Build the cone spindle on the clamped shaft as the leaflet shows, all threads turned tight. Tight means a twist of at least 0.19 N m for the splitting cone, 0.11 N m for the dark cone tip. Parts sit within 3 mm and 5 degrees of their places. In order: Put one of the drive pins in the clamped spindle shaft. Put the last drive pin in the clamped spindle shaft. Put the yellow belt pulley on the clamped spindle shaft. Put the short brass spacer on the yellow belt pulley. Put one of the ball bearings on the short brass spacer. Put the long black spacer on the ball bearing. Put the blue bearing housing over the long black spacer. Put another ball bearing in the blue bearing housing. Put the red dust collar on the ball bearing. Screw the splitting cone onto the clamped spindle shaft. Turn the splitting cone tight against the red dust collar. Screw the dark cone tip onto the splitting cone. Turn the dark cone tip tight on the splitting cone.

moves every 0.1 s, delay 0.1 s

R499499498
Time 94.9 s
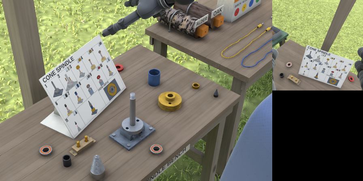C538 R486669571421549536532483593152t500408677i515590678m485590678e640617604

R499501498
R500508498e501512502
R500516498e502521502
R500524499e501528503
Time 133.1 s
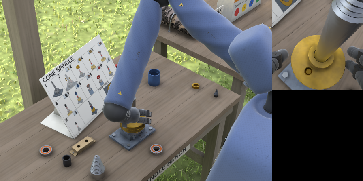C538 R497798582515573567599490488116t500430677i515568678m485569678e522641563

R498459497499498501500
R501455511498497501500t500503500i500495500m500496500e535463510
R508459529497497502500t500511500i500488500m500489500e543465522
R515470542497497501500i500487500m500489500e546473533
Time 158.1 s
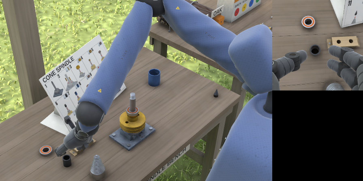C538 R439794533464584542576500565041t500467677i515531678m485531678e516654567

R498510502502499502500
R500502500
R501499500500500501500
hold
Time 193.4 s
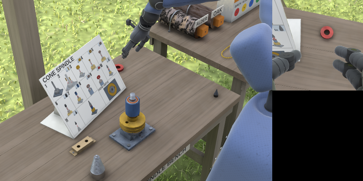C538 R494777683464589528558497581065t500456676i515543678m485543678e629669642

R490532543505502508500e498529508
R489535539504502508500e495529507
R486537531504501508500
R485537522504501507500
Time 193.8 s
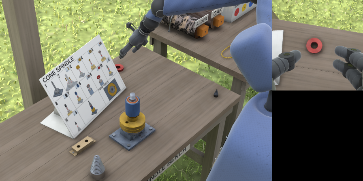C538 R489793702456583534560499580065t500456676i515543678m485543678e627683646

R487530512504501506500
R490520504
R494508499
hold
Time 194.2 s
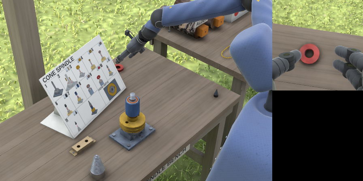C538 R486803706452580537561500579065t500456676i515543678m485543678e625690647

hold
R499499498500500501500
hold
hold
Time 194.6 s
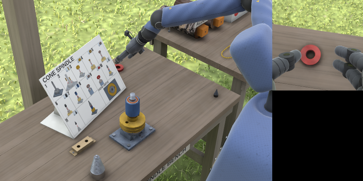C538 R485803706451579537561500579065t500456676i515543678m485543678e624690647

hold
hold
hold
R500497499
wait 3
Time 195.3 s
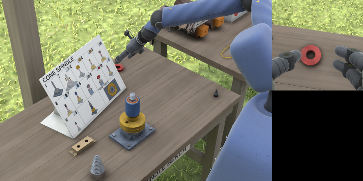C538 R485803706451579537561500579065t500456676i515543678m485543678e624691647

R498500498498500497500
R496501498495500494500
R493502499493500490500
R492504500491500487500
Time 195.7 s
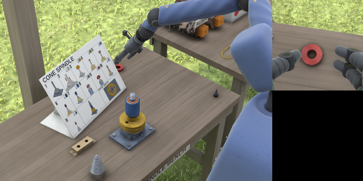C538 R484804706455583533561501579065t500456676i515543678m485543678e621690647

R490505499490500486500
R491505498489500486500
R492504499489500485500
R491504499490500485500
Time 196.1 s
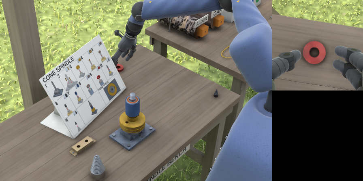C538 R481807706473594520560501580065t500456676i515543678m485543678e601688644

R491507499490500485500
R493509500490501486500
R495509500492501488500e425537471
R497510499493500490500
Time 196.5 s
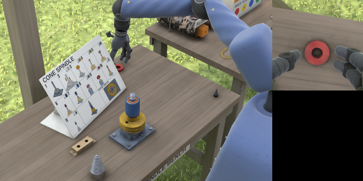C538 R478811706492600505561501579065t500456676i515543678m485543678e573692636

R499510497496500494500t500505500i500496500m500496500
R499508498499500497500t500502500i500498500m500498500
R503504499t500507499i500495499m500495499
Rt500499500i500499500m500499500
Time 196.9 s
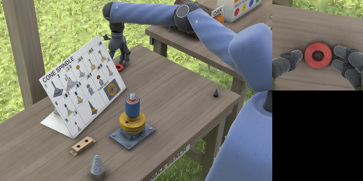C538 R477816706499600499561501579059t500459676i515541678m485540678e556703628

Rt500499500m500501500
Rt500503501i500497501m500497501
Ri500496500m500495500
R501498498t500505500i500495500
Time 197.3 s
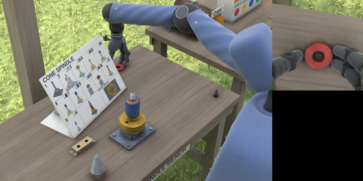C538 R477816706500600500561500579054t500462677i515538678m485538678e555703628

Rt500501500i500495500m500499500
Ri500495500
Rt500504499i500498499m500497499
Rt500512497i500494498m500492498
Rt500518495i500489497m500487497
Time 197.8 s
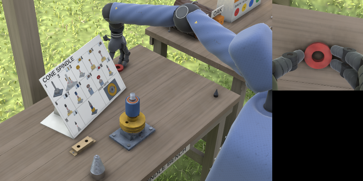C538 R477816706500600500561500579052t500462677i515535678m485537678e555703628

Rt500519495i500487497m500486497
Ri500486497
Rm500485497
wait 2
R501499498t500509498i500493499m500493499
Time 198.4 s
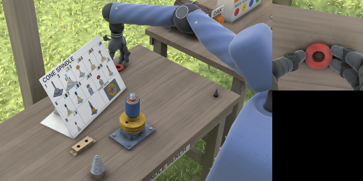C538 R477816706500600500561500579048t500465676i515535678m485536678e556703628

R501500498t500501500i500500501m500500501
Rt500499500i500501500m500502500
R501501498t500498500i500502500m500502500
Rt500507499i500495499m500494499
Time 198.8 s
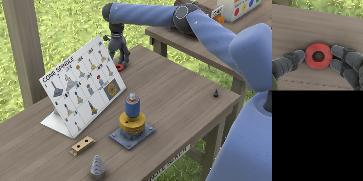C538 R477816706500600500561500579052t500462676i515536678m485538678e555704628

Rt500514497i500490498m500489498
Rt500520495i500485497m500484497
Rt500518495
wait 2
R504491496
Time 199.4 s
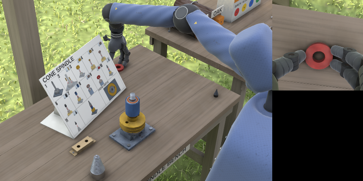C538 R477816706500600500561500579048t500465676i515535678m485537678e555704628

R509482495
R520471494
R530464489
R534459483
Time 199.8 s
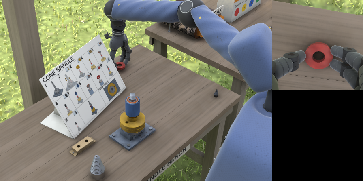C538 R481811705500600500561500579048t500465676i515535678m485536678e562697631

R532458477
R526458471
R521459466
R516462461
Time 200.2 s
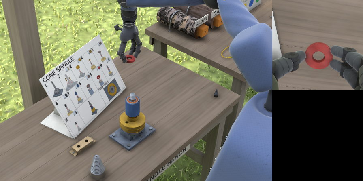C538 R493794697499600501561500579048t500465676i515535678m485536678e585680638

R513464458
R509466454
R506468452
R503470450
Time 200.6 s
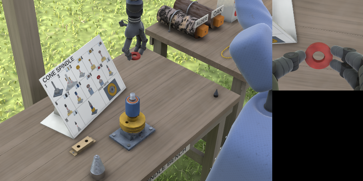C538 R500778678499600501561500579048t500465676i515535678m485536678e602666638

R500472449e506478493
R499474448499500499500e501473489
R498476447e500477490
R497478446
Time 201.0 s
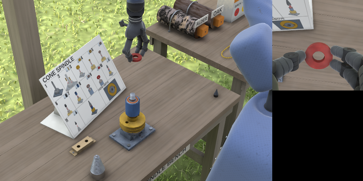C538 R500768657499600501561500579048t500465676i515535678m485536678e606656635

R497480447
R496482446e496488493
R495482445e493476486
R495483444e491476485
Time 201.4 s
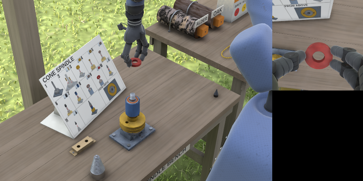C538 R499761638499600501561500579048t500465676i515535678m485536678e607652633

R496485443e491484490
R497488444e491491493
R497489445
R497492444
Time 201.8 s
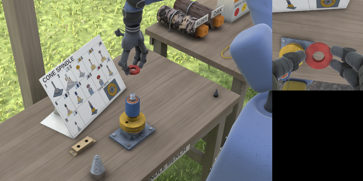C538 R498755615499600501561500579048t500465676i515535678m485536678e604643627

R498495444
R499499447
R500504453
R500508466
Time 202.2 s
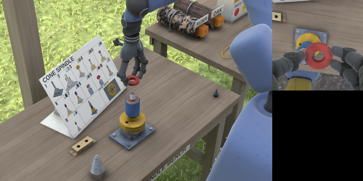C538 R497754593499600501561500579048t500465676i515535678m485536678e599640625

R500509480
R500506492
Re498500500
hold
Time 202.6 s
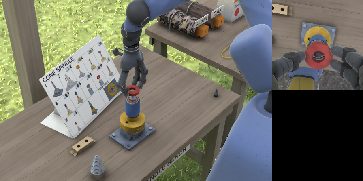C538 R497757583500600500561500579048t500465676i515535678m485536678e595642624

hold
R500503497
R501509497499500499500
R501514497
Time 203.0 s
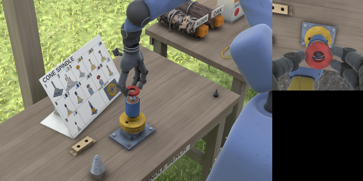C538 R497758583499600500561501579048t500465676i515535678m485536678e595642624

R500515498
R500512498
R501509498
R501507499
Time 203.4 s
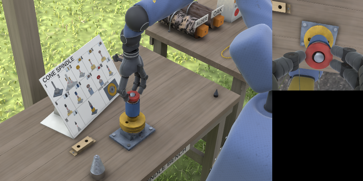C538 R497764583501600498561501579048t500465676i515535678m485536678e593645626

R501507499
Re499502501
R500501498
hold
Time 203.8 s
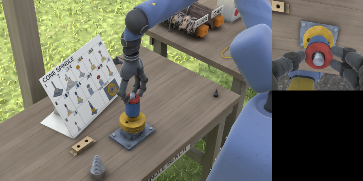C538 R498767583500600499561501579048t500465676i515534678m485536678e592647626

hold
R500499498t500514496i500490498m500489498
Rt500505499i500497500m500496500
R500499498t500499500i500501500m500501500
Rt500498500i500502500m500502500
Rt500497500i500503500m500503500
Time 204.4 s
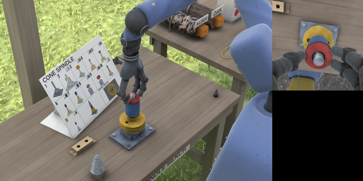C538 R498767583501600499561500579050t500463676i515535678m485537678e592646626

Rt500496500i500504500m500504500
Rt500495500i500504500m500504500
Rm500502500
R500494498501500501500t500498500
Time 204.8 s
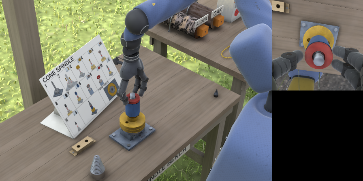C538 R498767583500600499561501579058t500459676i515539678m485541678e592646626

R500483498501499503500
R499472492502497505500m500499500
R496467478503495509500
R491472463504493512500e507485492
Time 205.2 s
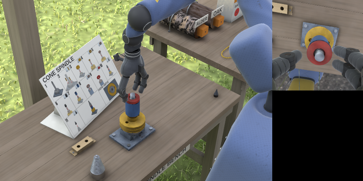C538 R497761582496600500559502580061t500457676i515541678m485542678e595644626

R488487451505492513500e494489491
R486502446506492513500e481496491
R486515446506492513500e471502492
R486521447506492514500e464504490
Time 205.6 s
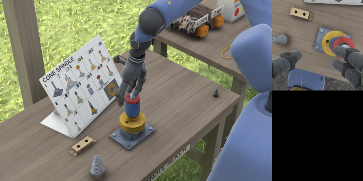C538 R493755564479598506550505587061t500457676i515541678m485541678e593638621

R486524448506492514500e456505486
R487527449506492513500e449508481
R487529450507493513500e440510474
R486531453507493513500e436512468
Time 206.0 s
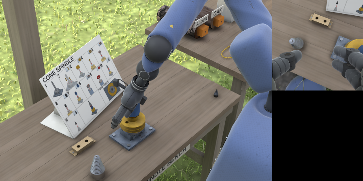C538 R486765543460591511538506592061t500457676i515541678m485541678e573638613

R487531457507493512500e435515463
R489529464507494511500
R491524476506496509500
R494518485504497506500
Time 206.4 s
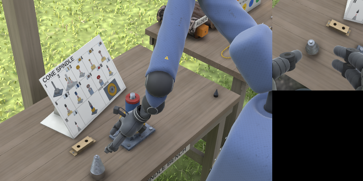C538 R480779524443581516528501596061t500457676i515541678m485541678e541644593

R497509494
hold
hold
hold
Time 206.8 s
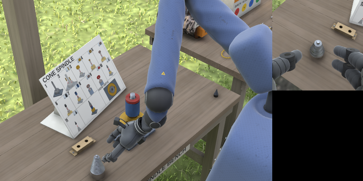C538 R479782522440578517527500596061t500457676i515541678m485541678e538646591

hold
R500499498
R500500498
R500500499
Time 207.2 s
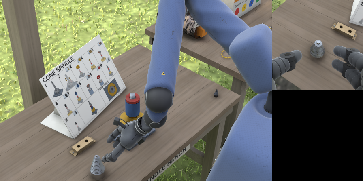C538 R479783521440578516527500596061t500457676i515541678m485541678e537646591

hold
hold
hold
R497501499499500496500
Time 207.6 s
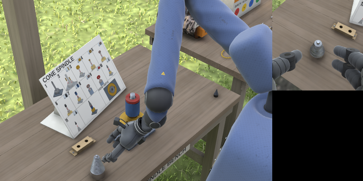C538 R479783522440578517527500596061t500457676i515541678m485541678e537646591

R492502501498500492500
R487504503497500487500
R484505504496500484500
R483505503495500482500e507511515
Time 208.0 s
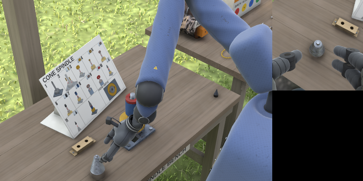C538 R474785523454588513527499596061t500457676i515541678m485541678e541650597

R482505503494500482500e503510510
R482505503494500482500
R483506503495500482500
R486510502495500484500
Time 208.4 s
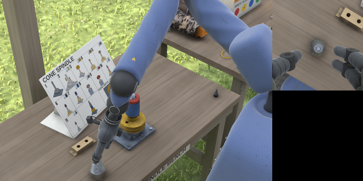C538 R467788525478597506527500596061t500457676i515541678m485541678e540654599

R490516501496500487500
R494524501497500490500
R498529500498500493500
R499532499499500494500
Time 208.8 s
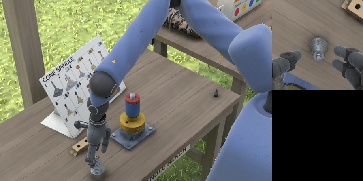C538 R465796525493600502527500596061t500457676i515541678m485541678e535660598

R500533499499500494500
R500531498499500496500
R500529499t500503500i500497500m500497500e490521499
R500523499t500507499i500495500m500495499e493515499
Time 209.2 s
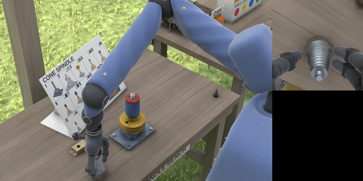C538 R465811525500600500527500596060t500458676i515540678m485540678e528672597

R500515499t500503500i500498500m500498500
R501507499t500508499i500494499m500493499
Rt500499500i500500501m500500501
Rt500498501
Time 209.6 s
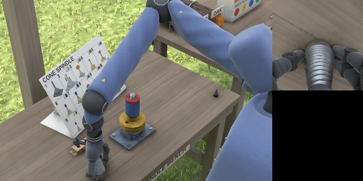C538 R465816525500600500527500596053t500462676i515538678m485537678e527675596

Rt500505500i500497500m500496500
Rt500519496i500486497m500485497
Rt500531489i500476493m500476493
Rt500533487i500473492m500474492
Rt500534487i500472492m500473492
